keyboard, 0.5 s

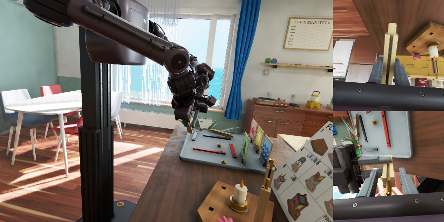R 96 198 684, 24 71 67, -25 71 -66, 41. L 108 230 718, -25 70 -67, 94 0 -34, 19. Base. Camera 422, 2 25 97, 100 -7 0

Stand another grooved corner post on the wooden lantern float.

R> x32 L> f1 s1 z17
